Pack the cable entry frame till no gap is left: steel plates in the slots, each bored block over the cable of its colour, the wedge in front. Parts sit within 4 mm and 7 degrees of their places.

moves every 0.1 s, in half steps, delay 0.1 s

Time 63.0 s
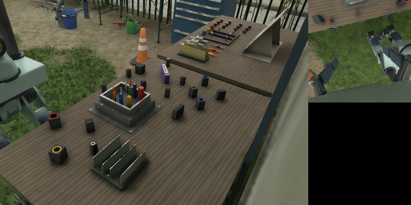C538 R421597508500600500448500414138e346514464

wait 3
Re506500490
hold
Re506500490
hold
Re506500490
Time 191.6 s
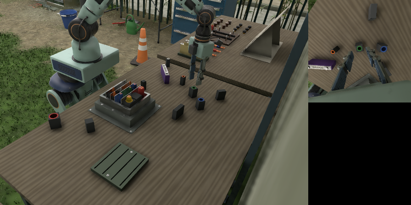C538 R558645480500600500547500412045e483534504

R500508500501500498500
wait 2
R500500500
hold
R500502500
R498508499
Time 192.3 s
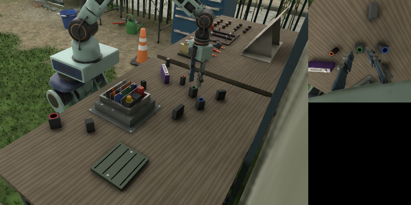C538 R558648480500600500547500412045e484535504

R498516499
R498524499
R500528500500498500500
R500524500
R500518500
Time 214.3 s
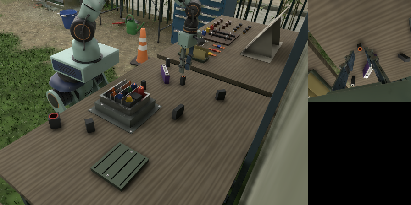C538 R548647506499600500430499429036e476528519

R500508500
R500504500
hold
hold
hold
R498508499
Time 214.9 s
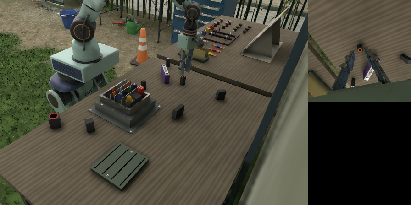C538 R548648506500600500430500429036e476528519

R497516497
R497524497
R498528499
R500524500
R500518500
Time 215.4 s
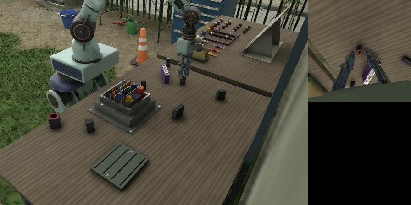C538 R548653505500600500430500429036e478530519

R500510500
R500506500
hold
R500502500
R500500500500500500464
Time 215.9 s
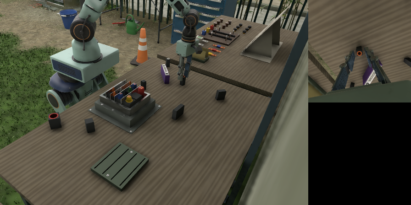C538 R548656505500600500430500429036e480531519

hold
hold
hold
hold
hold
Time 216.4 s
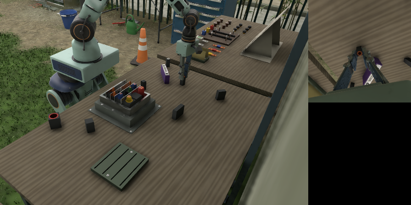C538 R548655505500600500430500429019e480531519

hold
hold
R500490500
R500474500
R498452499
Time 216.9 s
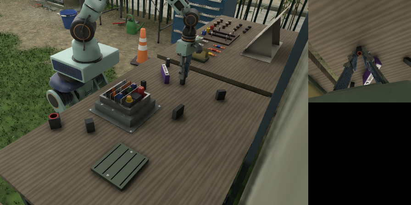C538 R548653505500600500430500429018e478530519

R493432496
R483414489500498500500
R470408480500496500500
R453412468500496500500
R439426461499494502500
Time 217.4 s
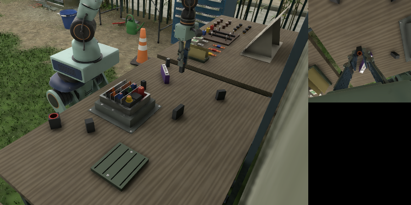C538 R541631501501600500431501427018e463521517

R427442454500494503500
R419460447500494503500
R413476442499492502500
R411486441499492502500
R413494442500494503500
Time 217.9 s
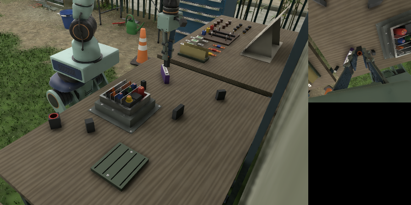C538 R519621487501600500436500423018e442515513

R413498442500494503500
R411500441499494502500
R411500441499494502500
R416502445499494502500
R425506450499494502500
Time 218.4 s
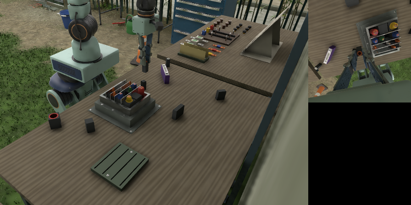C538 R498620472500600500440500420018e429514513

R440510460499494502500
R453514468
R471518481
R486518491
R495514496
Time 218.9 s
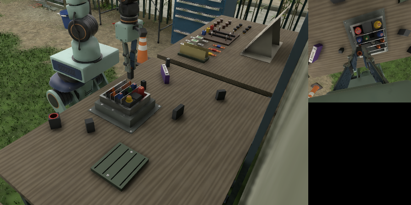C538 R484624464500600500443500418018e423514513

R498508499
R500504500
hold
hold
R501500498500498500500
R500504500
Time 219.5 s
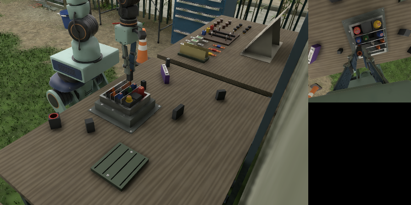C538 R484626464500600500443500418018e424514513

R502506501500498500500
R502510501
R500512500
R500512500
R500510500
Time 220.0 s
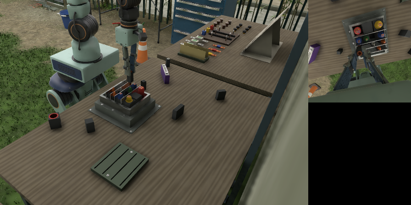C538 R484628464500600500444500417018e425514513

R500510500
R500512500
R500512500
R500510500
R500510500
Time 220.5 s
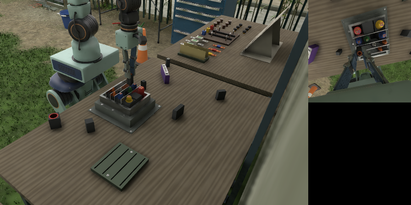C538 R484631464500600500444500417018e427514512

R500512500
R500512500
R500512500
R500510500
R500510500
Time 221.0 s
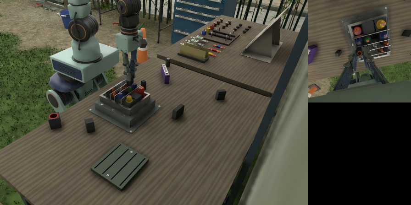C538 R484634464500600500444500417018e430514512

R500512500
R500512500
R500510500
R500510500
R500510500
